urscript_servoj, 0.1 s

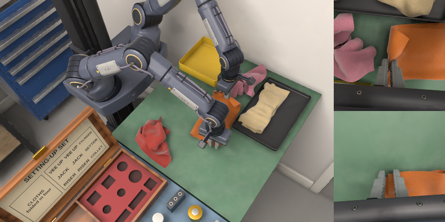R joints -28 67 -33 60 12 61 88, 610 -79 24, -1 0 -100, -99 -14 1, 14. L joints -12 47 -3 85 -22 54 24, 534 135 52, 0 0 -100, 1 -100 0, 4. Torso joints 525. Camera 889 -548 1091, -41 38 -83, 78 62 -10
servoj([-0.4859, 1.1776, -0.5766, 1.0531, 0.2124, 1.0727, 1.5372]) # right
rq_move(221) # right
servoj([-0.2044, 0.8142, -0.0533, 1.4857, -0.3889, 0.9394, 0.4214]) # left
rq_move(245) # left
set_torso([0.525])

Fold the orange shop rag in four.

servoj([-0.4885, 1.1745, -0.5781, 1.0580, 0.2130, 1.0677, 1.5412]) # right
rq_move(213) # right
servoj([-0.2042, 0.8141, -0.0530, 1.4859, -0.3892, 0.9393, 0.4204]) # left
rq_move(255) # left
